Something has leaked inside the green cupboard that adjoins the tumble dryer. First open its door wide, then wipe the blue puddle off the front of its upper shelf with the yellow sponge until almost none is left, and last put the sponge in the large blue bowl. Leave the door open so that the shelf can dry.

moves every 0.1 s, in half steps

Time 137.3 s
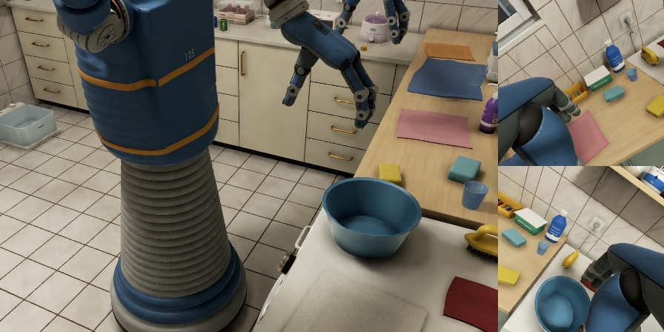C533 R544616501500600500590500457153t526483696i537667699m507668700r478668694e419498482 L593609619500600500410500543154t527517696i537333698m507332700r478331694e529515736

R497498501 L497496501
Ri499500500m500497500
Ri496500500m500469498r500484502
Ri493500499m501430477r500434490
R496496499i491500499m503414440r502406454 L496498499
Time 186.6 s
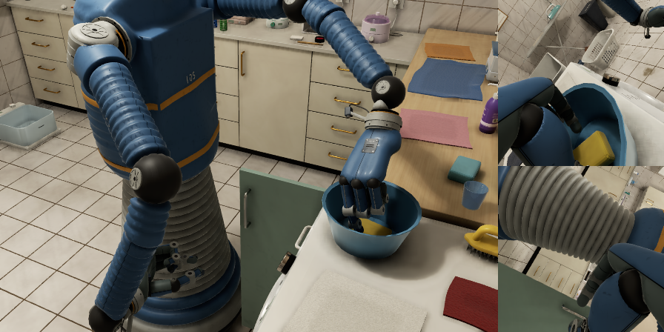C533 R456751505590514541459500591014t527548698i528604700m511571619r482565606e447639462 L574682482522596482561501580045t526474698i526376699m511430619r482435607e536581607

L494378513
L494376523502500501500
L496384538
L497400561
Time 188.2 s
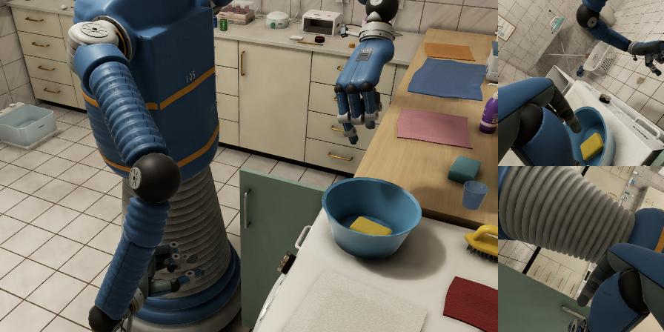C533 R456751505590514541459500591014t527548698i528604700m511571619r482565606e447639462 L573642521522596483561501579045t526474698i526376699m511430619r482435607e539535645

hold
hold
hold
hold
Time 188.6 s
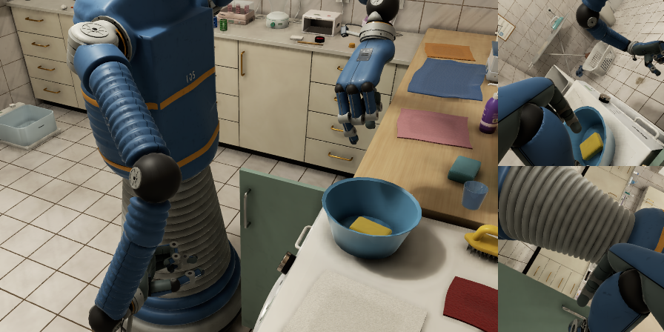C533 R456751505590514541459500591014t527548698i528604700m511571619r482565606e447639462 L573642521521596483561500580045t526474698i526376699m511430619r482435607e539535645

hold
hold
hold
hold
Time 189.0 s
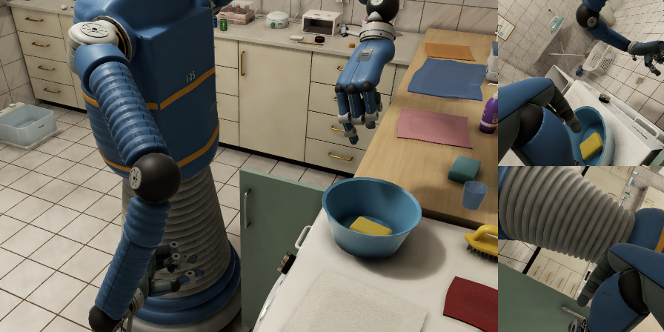C533 R456751505590514541459500591014t527548698i528604700m511571619r482565606e447639462 L573642521521596483561500580045t526474698i526376699m511430619r482435607e539535645

hold
hold
hold
hold
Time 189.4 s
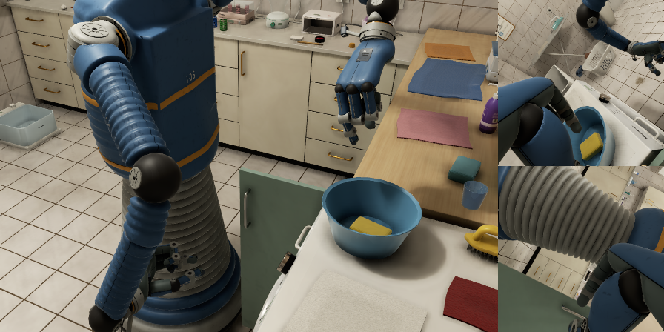C533 R456751505590514541459500591014t527548698i528604700m511571619r482565606e447639462 L573642521521596483561500580045t526474698i526376699m511430619r482435607e539535645

hold
hold
hold
hold
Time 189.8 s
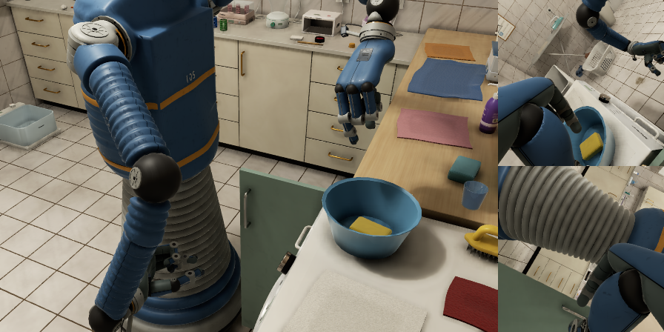C533 R456751505590514541459500591014t527548698i528604700m511571619r482565606e447639462 L573642521521596483561500580045t526474698i526376699m511430619r482435607e539535645

done
